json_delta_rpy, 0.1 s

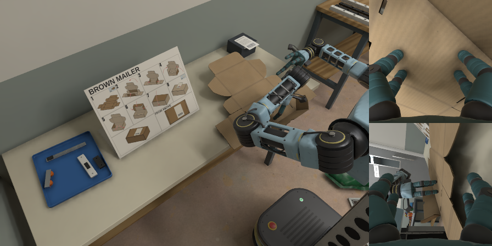R 530 -213 886, 3 99 -13, 24 -14 -96, 110, tips 19 -63 131, 19 63 131, -19 64 131, -19 -64 131. L 425 -25 824, 28 0 -96, -55 82 -16, 81, tips 18 49 131, 19 -48 131, -19 -49 131, -19 49 131. Base. Camera -35 801 1720, 53 -38 -75, -60 -80 -2

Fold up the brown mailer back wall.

{"right": {"position": {"x": 0.3, "y": 18.6, "z": -0.1}}}
